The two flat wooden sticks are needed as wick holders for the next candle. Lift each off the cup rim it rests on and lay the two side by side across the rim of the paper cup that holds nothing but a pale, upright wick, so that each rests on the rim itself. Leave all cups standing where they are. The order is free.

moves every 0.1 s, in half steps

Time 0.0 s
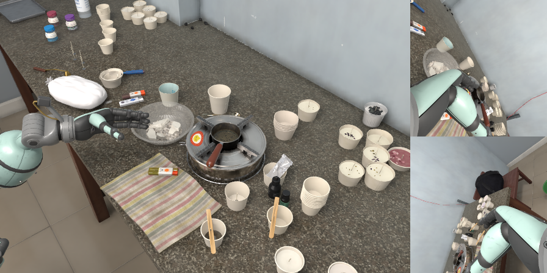C543 R438622313538506592585537463096t515488623i521606624m504606625r487607622e364676242 L455641413594502467469472409096t515512623i521394624m504394625r487393622e338688398

R497498501 L497498501
Lm500502500
Li498500500m500519499r500511501
Li496500500m500544485r500542494
Li495500500m502556462r502564467
Lm502543456r503552448
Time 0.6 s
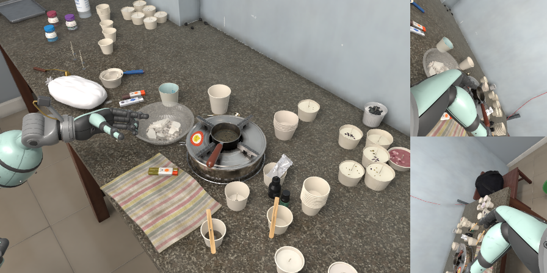C543 R438622313538506593585537463096t515488623i521606624m504606625r487607622e364676242 L455641413594502467469472409076t515512623i517395624m505447601r488448604e338688398

Li498500500m502519468r503525455
Lr501503475
Lm500501494r500500492
Li499500500m500500495r500500496
L498494499504502502500t500497501i499504501e519498521
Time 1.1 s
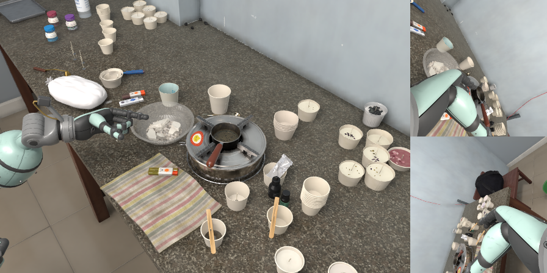C543 R438622313538506593585537463096t515488623i521606624m504606625r487607622e364676242 L455641413594502467469472409072t515512623i515395624m506457576r490460567e338688398

L502488496509508505500t500493501i500507501e524490559
L505480496516512508500t500490501i500510501e531482583
L506474496521516511500t500489500i500510500
L510468494527518514500t500491499i500510496
L511466492528520515500t500491495i500510491
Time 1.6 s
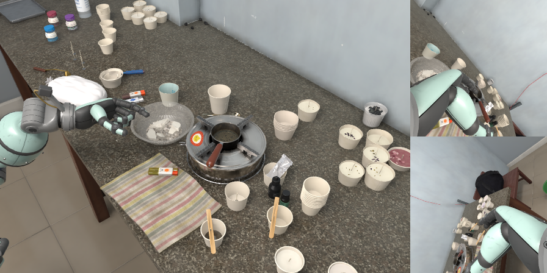C543 R438622313538506593585537463096t515488623i521606624m504606625r487607622e364676242 L457635411588518457459485410049t515498624i515411623m506456574r490460566e343682417

L511464492528520515500t500489488i500510486
L511464492528520515500t501488484i501510486
L511464492529520513500t500490487i501509491
L511464492528522515500t500491492i501510496
L513464493528522515500t500491497i501510499e564428573
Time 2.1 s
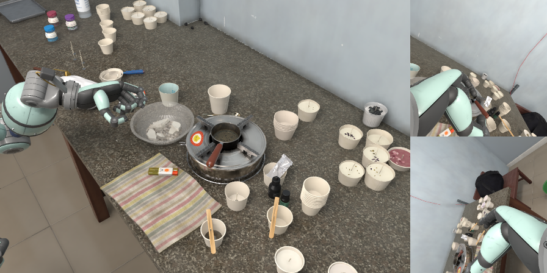C543 R438622313538506592585537463096t515488623i521606624m504606625r487607622e364676242 L460627408575542449444501417025t516481607i517427608m506456574r490460566e356669438

L514464491528520515500t501490499i501510500
L512466490528520515500t502490500i501505500
L512464490528520515500t501494500
L512464490530522515500t500501499i501505498m500500499r500500498
L512464490531522514500t499505500i500502500m501500500r500500499
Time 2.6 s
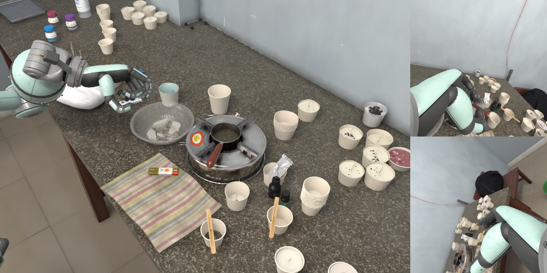C543 R438622313538506592585537463096t515488623i521606624m504606625r487607622e364676242 L464618405559565451428513432011t517473606i518436607m506457574r490460566e369649453

L512464490529520513500t500502500m500500501
L510464489528520515500t501497501m500500501r500500501
L510464489528520515500t501496500
L512464490528522515500t500497499i500504499m500500499
L512464490528522515500t501491496i502510495m500500497r500500498
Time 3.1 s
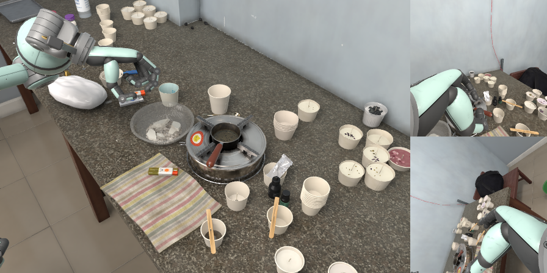C543 R438622313538506592585537463096t515488623i521606624m504606625r487607622e364676242 L467610403540583462415518451009t518471606i518438607m506457574r490460566e381628459

L513464488527520514500t500499499i500501499m500500499r499500500
L514464487528520512500t500501501i499496501m500500501r500500501
L512464486529520513500r500500501
L514472485529520513500
L519488480528520512500
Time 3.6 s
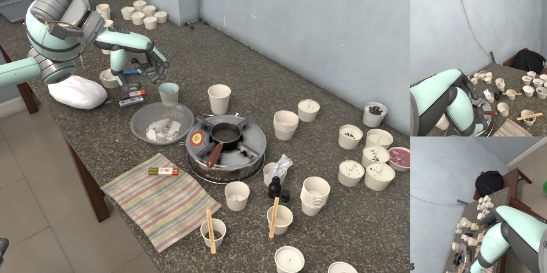C543 R438622313538506592585537463096t515488623i521606624m504606625r487607622e364676242 L470603400523595480405516472009t518470606i518436607m506457574r490460566e397619452

L524522474521518511500
L530564468514512507500
L533592467509506505500
L533602467506504501500
L533600467506504501500
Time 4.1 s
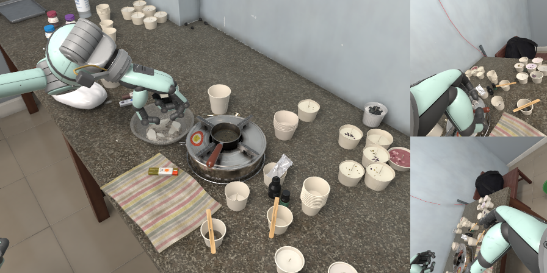C543 R438622313538506592585537463096t515488623i521606624m504606625r487607622e364676242 L479623392516598489403514482009t518470606i518436607m506457574r490460566e402624446

L532600469505504503500
L533598467505504503500
L533600467505504503500
L532596469505504503500
L531592471506504501500
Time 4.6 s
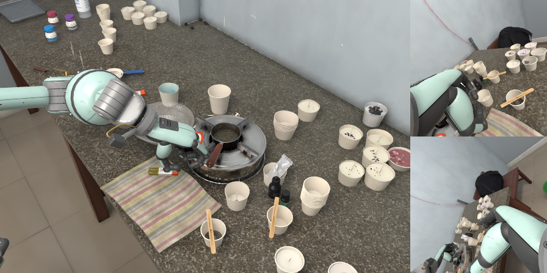C543 R438622313538506592585537463096t515488623i521606624m504606625r487607622e364676242 L489649384512599494402511486009t518470606i518436607m506457574r490460566e403635439

L527582473504504500500
L523572476504504502500
L519560480
L515550483502502501500
L509532491503502499500
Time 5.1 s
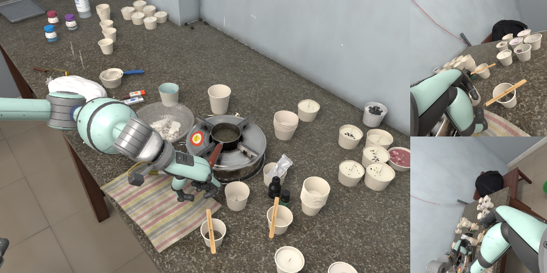C543 R438622313538506592585537463096t515488623i521606624m504606625r487607622e364676242 L495666378510599497401510490009t518470606i518436607m506457574r490460566e404643433

L502512496
hold
hold
hold
hold
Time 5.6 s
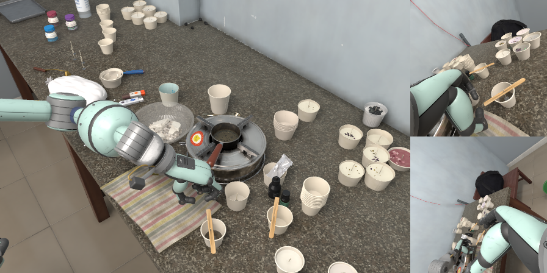C543 R438622313538506593585537463096t515488623i521606624m504606625r487607622e364676242 L495667378511599498401510490009t518470606i518436607m506457574r490460566e404643432

L496496500
hold
L496496500
hold
hold
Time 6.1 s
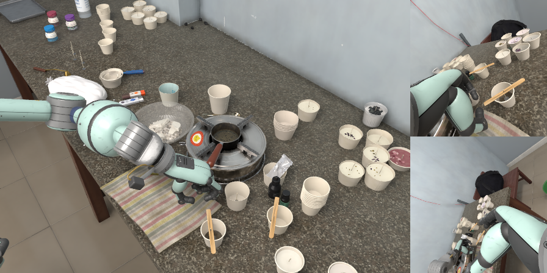C543 R438622313538506593585537463096t515488623i521606624m504606625r487607622e364676242 L495667378511599498401510490009t518470606i518436607m506457574r490460566e404643432

L499500502
L506504505500498500500
L513510509500496500500
L516514508500496500500
L513516509500496500500
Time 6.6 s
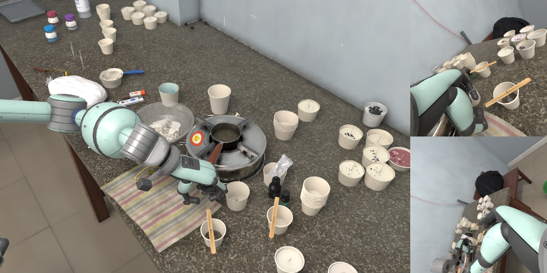C543 R438622313538506592585537463096t515488623i521606624m504606625r487607622e364676242 L498669379510599498401510488009t518470606i518436607m506457574r490460566e405644431

L506510505
hold
hold
hold
L501508489
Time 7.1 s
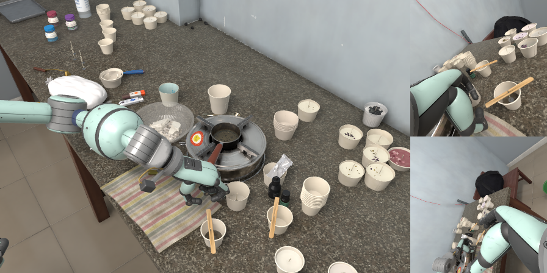C543 R438622313538506593585537463096t515488623i521606624m504606625r487607622e364676242 L499670380511599498401510487009t518470606i518436607m506457574r490460566e405644431

L504520479t500496499i500504499m500500499r500500499
L502524479t500499500i500501500m500499500r500499500
L498518486t500497499i500503499m500500499r500500499
L497508492t501492497i501507497m500500498r500500498
Lt500501500i500501500m500500501r500501500
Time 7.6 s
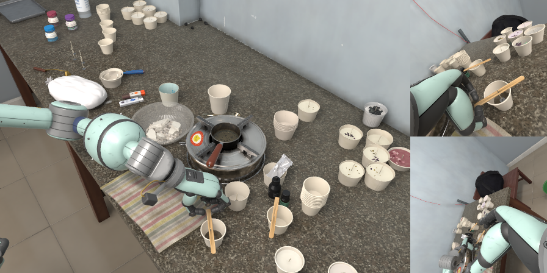C543 R438622313538506593585537463096t515488623i521606624m504606625r487607622e364676242 L499675376510599498401510487001t518465604i519441606m506457572r490460564e406647427

L497498501t500497499i500504499m500500499r500500499
Lt499504502i499496502m500500502r500500502
Lt500501501i500500501
L497500501t500499502i500503502
L499500502t500496501
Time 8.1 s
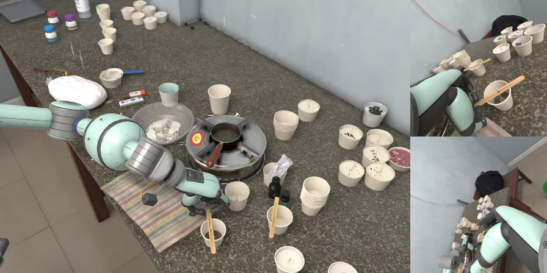C543 R438622313538506593585537463096t515488623i521606624m504606625r487607622e364676242 L499675376511599498401510487002t518466607i518442608m506457574r490460566e406647427

hold
Lt500500499i500501499
Lt500499498i500503498m500500498r500500498
Lm500500497r500500497
Lm500500497
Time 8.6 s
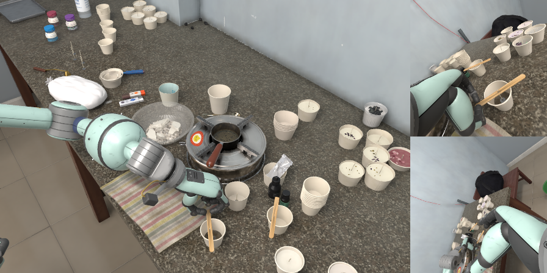C543 R438622313538506593585537463096t515488623i521606624m504606625r487607622e364676242 L500675376511599498401510487000t517465606i519444608m507457572r490460564e406647427

Lm500500497r500500497
Li500502499m500500497
Lr500499498
L497496501
L497486501
L497472501
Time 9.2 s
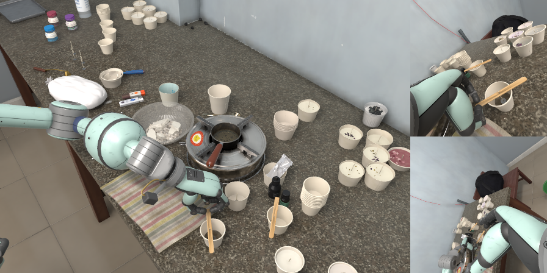C543 R438622313538506593585537463096t515488623i521606624m504606625r487607622e364676242 L500674376510599498401510487000t517465606i519444608m507457569r490459561e406646427

L497454501
L499444502500502500500
L510444512502512501500
L521456524504524502500
L528472532503532504500
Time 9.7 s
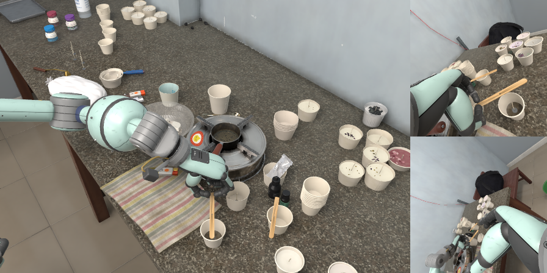C543 R438622313538506593585537463096t515488623i521606624m504606625r487607622e364676242 L503662379509600498400509499000t517465606i519444608m507457569r490459561e409641429

L531488536503534504500
L533492537503534504500
L531494536503536504500
L529498535504536502500
L528504532504536502500
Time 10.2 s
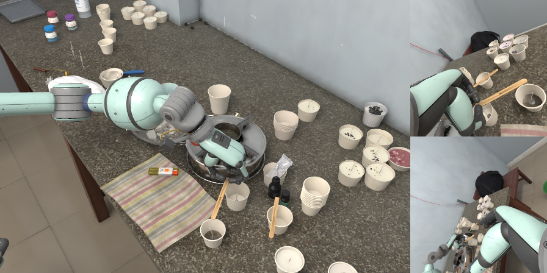C543 R438622313538506592585537463096t515488623i521606624m504606625r487607622e364676242 L511661389505600499405505531000t517465606i519444608m507457569r490459561e411634430

L526508529503534504500
L524510528503534504500
L520510526504532502500
L519512525504528502500
L515514523504524502500
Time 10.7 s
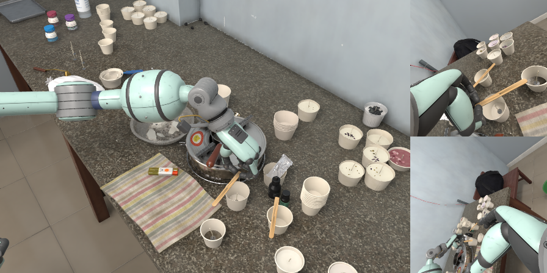C543 R438622313538506592585537463096t515488623i521606624m504606625r487607622e364676242 L518664396501600500417501556000t517465606i519444608m507457569r490459561e417629424

L514518521504520502500
L511522519503512499500
L504522513
L498514508
hold
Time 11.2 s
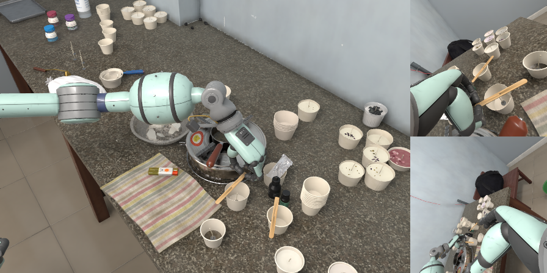C543 R438622313538506593585537463096t515488623i521606624m504606625r487607622e364676242 L521670399501600501422500563000t517465606i519444608m507457569r490459561e420627419

hold
L492496498500500500500
hold
hold
L491502500496496498500
L491508500493494496500
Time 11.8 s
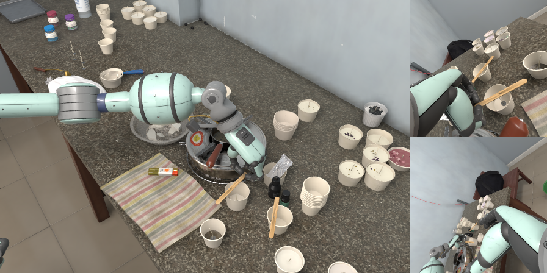C543 R438622313538506593585537463096t515488623i521606624m504606625r487607622e364676242 L521670399501600501422501562000t517465606i519444608m507457569r490459561e420627419

L491512500493494496500
L492510498493496496500
L492510498
L492508498
L492504498
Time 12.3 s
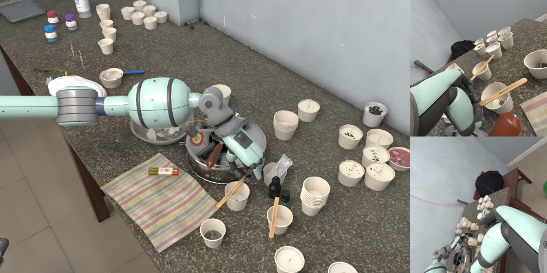C543 R438622313538506593585537463096t515488623i521606624m504606625r487607622e364676242 L521674399503600496420505560000t517465606i519444608m507457569r490459561e418630420

hold
hold
hold
Lt500499500i500501500
Lt500501500i500499500
hold
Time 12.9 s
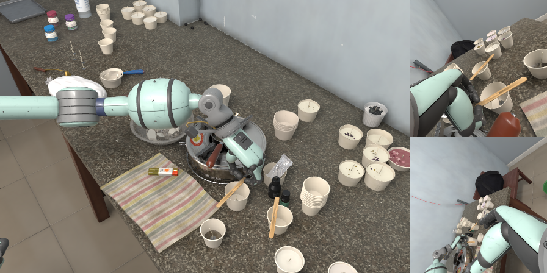C543 R438622313538506593585537463096t515488623i521606624m504606625r487607622e364676242 L521674399503600496420505560000t517465606i519444608m507457569r490459561e418630420

Lt500502500i500498500
Lt500504500i499495500m500500502r500500502
Lt500505501i499493500r500501503
Lm500500502r500501504
Lm500500502
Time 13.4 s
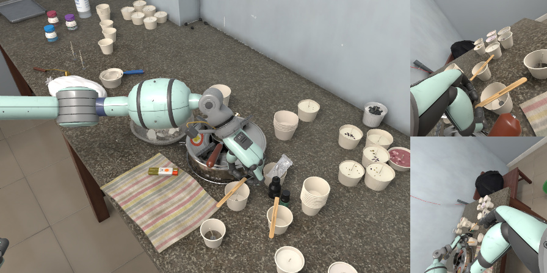C543 R438622313538506593585537463096t515488623i521606624m504606625r487607622e364676242 L521674398503600496420505560008t518469606i518437608m507457571r490460565e419630420

Lm500500503r500500502
L492496503
L496486507m500500502
L502474510
L512468506499492497500
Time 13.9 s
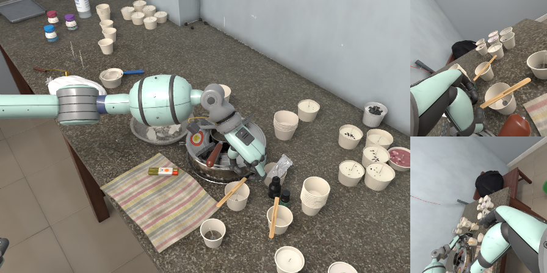C543 R438622313538506593585537463096t515488623i521606624m504606625r487607622e364676242 L523671400503600496420505559009t518470607i518436608m507457574r490460566e420629419

L522468496496484495500
L528476481495478493500
L532484469494472490500
L529492465494470490500
L526494466494472490500
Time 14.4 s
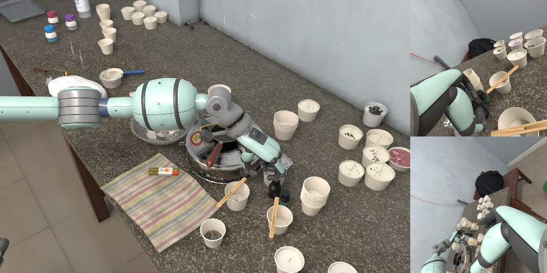C543 R438622313538506592585537463096t515488623i521606624m504606625r487607622e364676242 L533667394511599493409513540009t518471607i518436608m507457574r490460566e423626413

L523496469495476493500
L518498473496478494500
L512498477496480494500
L506498480496484494500
L498496490
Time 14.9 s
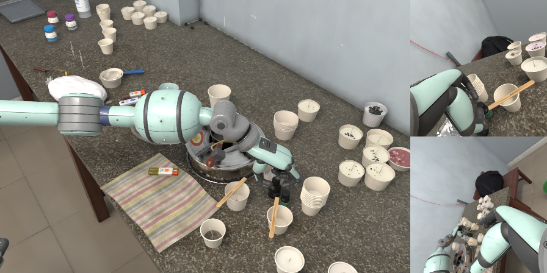C543 R438622313538506592585537463096t515488623i521606624m504606625r487607622e364676242 L540667388517598492404518523009t518471607i518436608m507457574r490460566e425626407

hold
hold
hold
hold
L485510494t500498500i500502500
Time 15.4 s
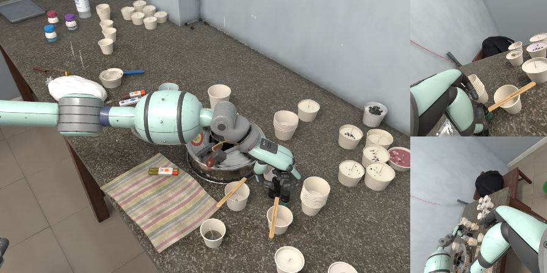C543 R438622313538506593585537463096t515488623i521606624m504606625r487607622e364676242 L540668388517598492404519523009t517471607i518436608m507457574r490460566e425625406

L484522487t500498499i500502499
L481528484t500497499i500502499m500500498r500500498
L482522486t500500499i500501500m500499500r500501500
L483516489t500499500i500502500m500500499r500500499
L485510490t500499500m500500498r500499498
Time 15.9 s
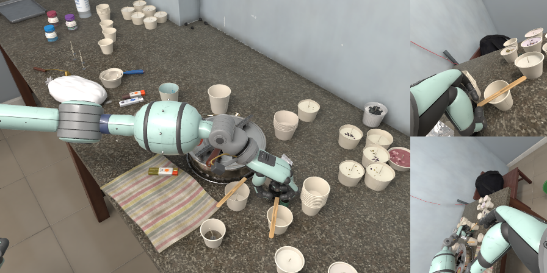C543 R438622313538506593585537463096t515488623i521606624m504606625r487607622e364676242 L539675385517598492404518523006t518468606i518438607m507457573r490460565e425629405

Lt500500501i500500501m499500501r500500501
Li500499500
Li500499500m500500502
Lm500500501
hold
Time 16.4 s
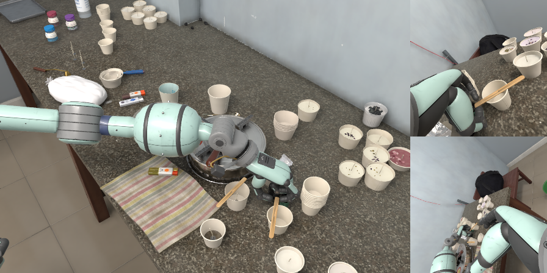C543 R438622313538506593585537463096t515488623i521606624m504606625r487607622e364676242 L539675384517598492404518523006t517468607i518438608m506457574r490460566e425629404

hold
hold
L486494497
hold
hold
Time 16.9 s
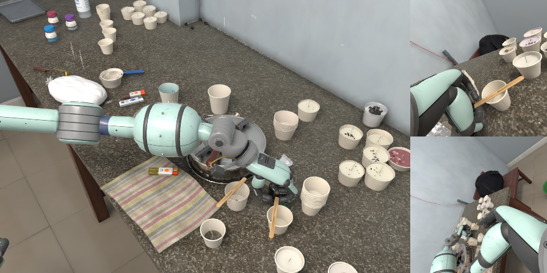C543 R438622313538506593585537463096t515488623i521606624m504606625r487607622e364676242 L539675384517598492404518523006t517468607i518438608m506457574r490460566e424630404

L487496500
hold
Lt500496499i500503500
L487496500t500495499i500505500
L488496501
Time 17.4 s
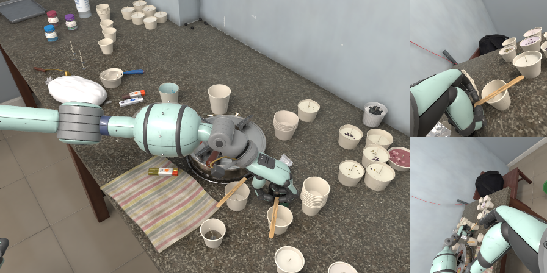C543 R438622313538506593585537463096t515488623i521606624m504606625r487607622e364676242 L539676384517598492404518523001t517465606i518441608m506457574r490460566e424630404

Lt500497500i501504500
hold
Li500502500
Lt500502499i500502499
Lt500501499m500500498r500499498
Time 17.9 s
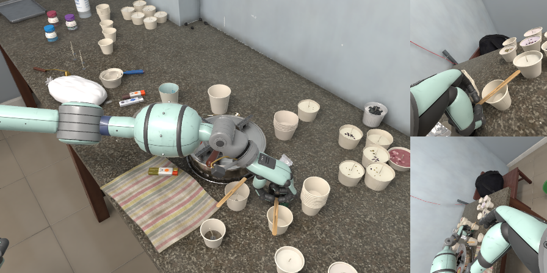C543 R438622313538506593585537463096t515488623i521606624m504606625r487607622e364676242 L540676384517598492404518523000t517464606i519443608m506457574r490460566e425629404

Lt500500499i500503498m500500497r500500497
Lm500500497
Lm500500497r500500497
L485488499
L487476500m500499498r500499498
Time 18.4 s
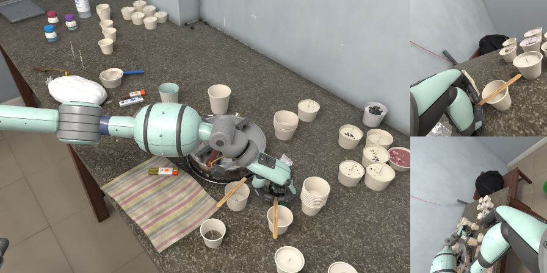C543 R438622313538506593585537463096t515488623i521606624m504606625r487607622e364676242 L539675384517598492404518523000t517464606i519445607m506457570r490460562e425629404

L487460500t500498500
L489446499t500499500i500501500r500499499e511464488
L488434501t500500501i500499501m500500506r500501505
L489434503r500501505
L488462501t500499500i500501500m500500503r500500502
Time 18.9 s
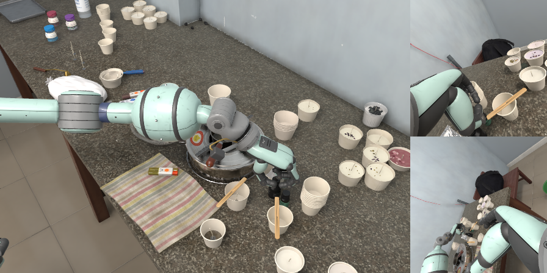C543 R438622313538506593585537463096t515488623i521606624m504606625r487607622e364676242 L539661384517598492404519523000t518464606i519445607m506456574r490460565e425624408

Lt500499500i500499500m500500501r500500501
Lr500500501
L490500502500498500500t500502500i499496500
L489508503500494500500t500506501i499493501
L489518508501490503500t500507501i499492501
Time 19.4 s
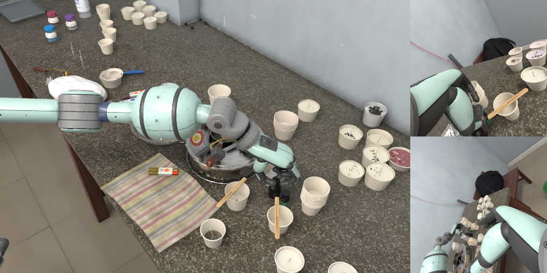C543 R438622313538506593585537463096t515488623i521606624m504606625r487607622e364676242 L539663385517598493404518520003t518466606i518440608m506456574r490460566e425624408

L489526508500488504500
L491526509500488504500t500503500
L489524508500488504500
L490516506501490503500i500500499
hold
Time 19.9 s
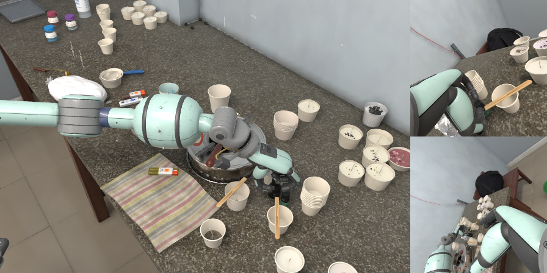C543 R438622313538506592585537463096t515488623i521606624m504606625r487607622e364676242 L539670387513599495402514510009t517470607i518436608m506456574r490460566e425625406

L488498501
L487496500
hold
hold
L488506494t500498500i500502501
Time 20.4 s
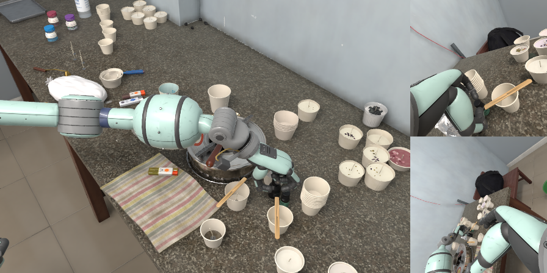C543 R438622313538506593585537463096t515488623i521606624m504606625r487607622e364676242 L539670387514599495402514510009t517470607i518436607m506456574r490460566e425626406

L488516489499500502500t500498499i500502500r500500499
L487520486t500499500i500501500r499500500
L488514489t500499499i500502499r500500499
L487510491t500499500i500501500r500500501
L486506493
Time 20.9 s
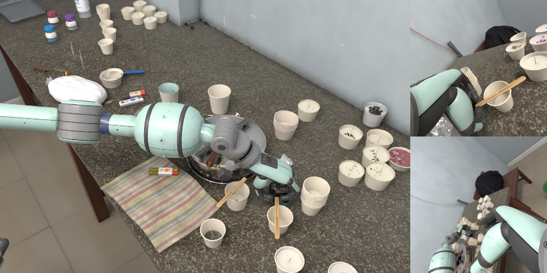C543 R438622313538506593585537463096t515488623i521606624m504606625r487607622e364676242 L540675384513599494401513511005t518468606i518438608m506456574r490460566e426626402

hold
Lt500501500
hold
hold
Lt500497500i500503500
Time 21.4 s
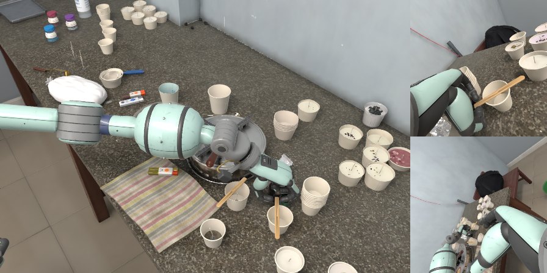C543 R438622313538506593585537463096t515488623i521606624m504606625r487607622e364676242 L540676384513599495401513510006t517468606i518438608m506456574r490460567e426627402

L483494498t500496500i500505500
Lt500496500
Lt500497500i500504500
Li500502500
Lt500498500
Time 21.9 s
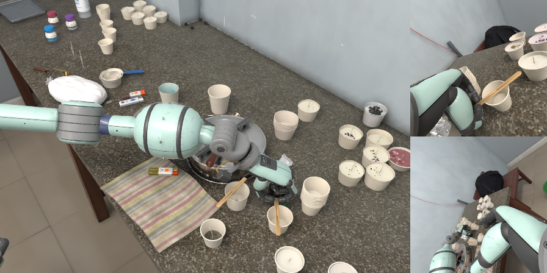C543 R438622313538506593585537463096t515488623i521606624m504606625r487607622e364676242 L539676384513599495401513510000t517464606i518443608m506456574r490460567e426627402

Lt500502500i500501499r500500499
Lt500501499i500503498m500500499r500500498
Lm500500497r500500497
Lt500499499r500500497
Li500502500m500500497r500500497
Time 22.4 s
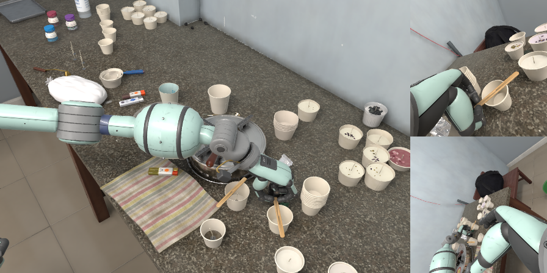C543 R438622313538506593585537463096t515488623i521606624m504606625r487607622e364676242 L539676384513599495401513510000t517465606i519445607m506456571r490460563e426627402

Lm500500497
Lt500498499r500499498
L487494500i500502499
hold
hold
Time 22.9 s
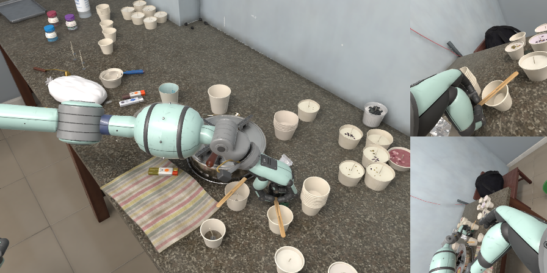C543 R438622313538506593585537463096t515488623i521606624m504606625r487607622e364676242 L539675384513599495401513510000t517465606i519445608m506456569r490459561e426627402

hold
L485482499
L485468499
L487452500
L488440501
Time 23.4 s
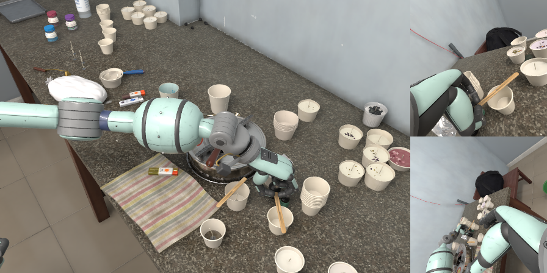C543 R438622313538506593585537463096t515488623i521606624m504606625r487607622e364676242 L539669384513599495401513510000t517465606i519445608m506456569r490459561e426626404

L490426502
L487420503503502499500
L482434509504512500500
L478452516509524500500
L475472523512532499500
